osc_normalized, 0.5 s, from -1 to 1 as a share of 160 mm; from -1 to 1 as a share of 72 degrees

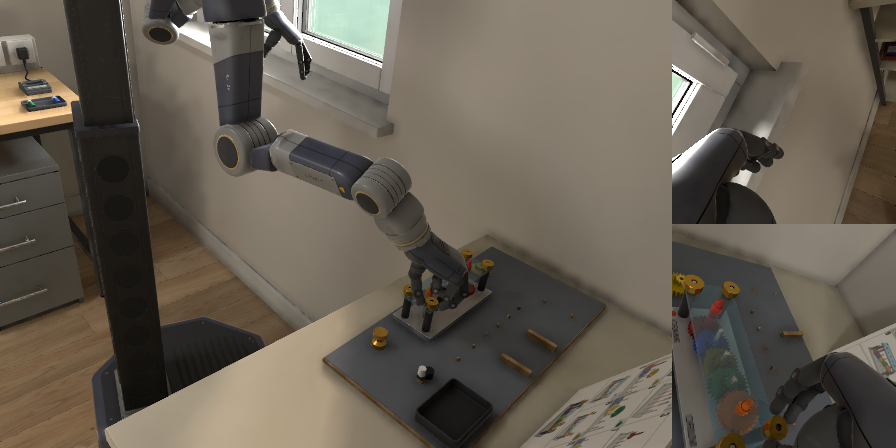R 323 -567 90, -1 1 -100, 90 -43 -1, 20, tips 15 28 124, 24 64 125, 6 64 124, -10 41 58, -22 40 52. L 315 178 253, -16 6 -98, -92 34 17, 96, tips 15 12 123, 21 -106 124, 4 -106 125, -13 -107 122, -28 -104 102. Base. Camera -163 -1141 671, 39 76 -53, 91 -41 8

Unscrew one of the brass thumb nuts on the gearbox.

[0.002, -0.005, 0.003, -0.003, -0.002, -0.669, 0.53, 0.001, -0.006, 0.000, 0.001, 0.006, 0.000, 0.000, 0.006, 0.006, 0.000, -0.002, 0.012, 0.004, 0.000, 0.012, -0.001, 0.004, 0.000, 0.000, 0.000, 0.000, -1.00, 0.000, 0.000, 0.000, 0.000, 0.000, 0.000, 0.000, 0.000, 0.000, 0.000, 0.000, 0.000, 0.000, 0.000, 0.000, 0.000, 0.000, 0.000]
